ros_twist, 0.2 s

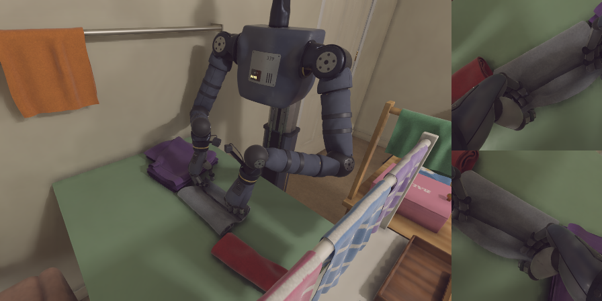R 387 -27 846, -42 25 -87, 89 -9 -45, 13, tips 15 33 124, 21 61 125, 4 61 125, -13 60 122, -28 61 109. L 403 127 847, -46 -16 -87, -89 9 45, 16, tips 15 -32 124, 21 -62 125, 4 -62 125, -12 -62 121, -28 -64 109. Base. Camera 905 490 1441, -65 -55 -53, -66 75 3

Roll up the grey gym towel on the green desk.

right_twist: {linear: {x: -0.009, y: 0.002, z: 0.028}, angular: {x: -0.01, y: -0.10, z: 0.00}}
right_gripper: {position: 0.026}
right_thumb: {thumb_x: 0.000, thumb_y: -0.010, thumb_z: 0.002}
right_index: {index_x: 0.001, index_y: 0.005, index_z: 0.005}
right_middle: {middle_x: 0.000, middle_y: 0.010, middle_z: 0.001}
right_ring: {ring_x: 0.000, ring_y: 0.022, ring_z: -0.001}
right_little: {little_x: 0.003, little_y: 0.027, little_z: -0.001}
left_twist: {linear: {x: -0.009, y: 0.001, z: 0.027}, angular: {x: -0.02, y: -0.10, z: 0.00}}
left_gripper: {position: 0.026}
left_thumb: {thumb_x: 0.001, thumb_y: 0.006, thumb_z: 0.003}
left_index: {index_x: 0.001, index_y: -0.014, index_z: 0.002}
left_middle: {middle_x: 0.000, middle_y: -0.014, middle_z: 0.000}
left_ring: {ring_x: 0.000, ring_y: -0.023, ring_z: 0.000}
left_little: {little_x: 0.000, little_y: -0.022, little_z: 0.000}
cmd_vel: {linear: {x: 0.000, y: 0.000}, angular: {z: 0.00}}
